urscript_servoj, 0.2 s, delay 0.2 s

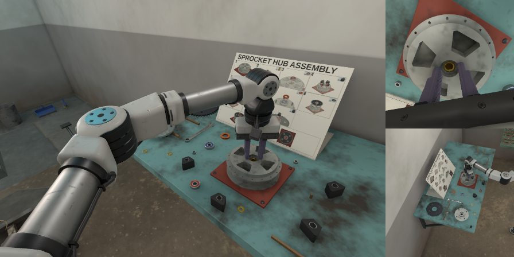R joints -65 95 91 71 85 91 116, 786 304 74, 0 0 -100, -85 53 1, 28. Torso joints 598. Base. Camera 431 -53 500, 35 76 -55, 88 -47 -9
servoj([-1.1275, 1.6596, 1.5887, 1.2398, 1.4832, 1.5885, 2.0217])
rq_move(190)
set_torso([0.598])
set_base([0.000, 0.000, 0.0000])

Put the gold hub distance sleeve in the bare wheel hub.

servoj([-1.1261, 1.6695, 1.5833, 1.2379, 1.4756, 1.5990, 2.0223])
set_base([0.000, 0.000, -0.0001])
